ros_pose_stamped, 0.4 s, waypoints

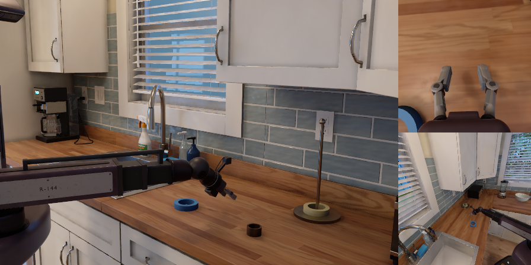R 709 338 57, 55 53 -64, 69 -73 0, 38. Camera 609 -1057 531, 0 98 -17, 100 1 1
pose: {position: {x: 0.7094, y: 0.3375, z: 0.0566}, orientation: {x: -0.842, y: -0.334, z: -0.392, w: 0.158}}
gripper: {position: 0.0377}

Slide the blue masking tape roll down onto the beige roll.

pose: {position: {x: 0.5811, y: 0.3418, z: 0.0485}, orientation: {x: -0.803, y: -0.420, z: -0.373, w: 0.199}}
